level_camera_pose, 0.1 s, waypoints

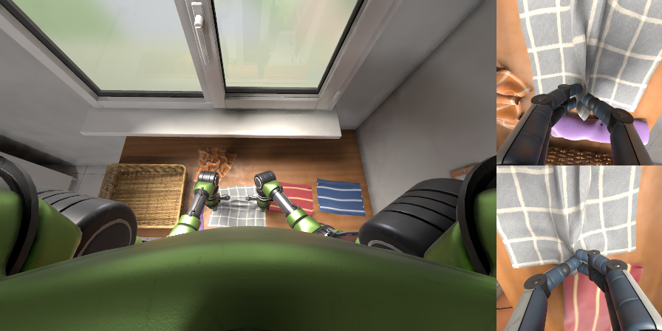R 73 1001 174, 0 100 6, 0 -6 100, 0, tips 0 -8 145, 12 3 146, -12 3 147. L -171 1004 177, 0 100 5, 0 5 -100, 0, tips 0 7 145, 12 -4 147, -12 -5 146. Base. Head 0 69. Camera 1054, 0 93 36, 100 0 0
R518750294500600506500494600000t500500500i500500500m500500500 L457751294500600505500505400000t500500500i500500500m500500500 B500500500 E500500

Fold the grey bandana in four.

R518739295500599513500487599000t500520489i500484492m500483491 L457742295500599511500511401000t500477487i500519490m500517492 E497499
